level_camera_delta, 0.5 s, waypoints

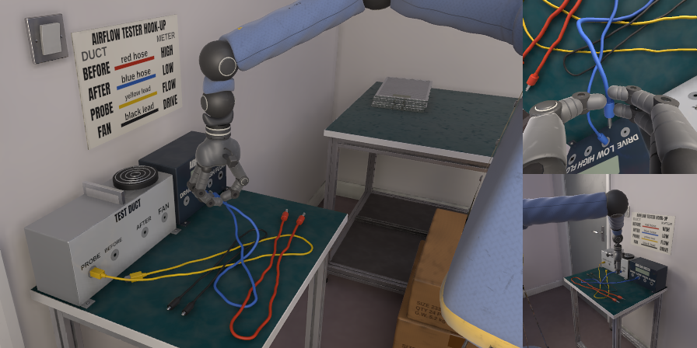R -101 580 1086, -2 100 1, -90 -1 -44, 5, tips 0 -17 158, 15 6 160, -15 16 161. Camera 685, 1 42 91, 100 -1 0

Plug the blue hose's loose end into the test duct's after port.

R428505410498456499495t500514492i500488493m500485492
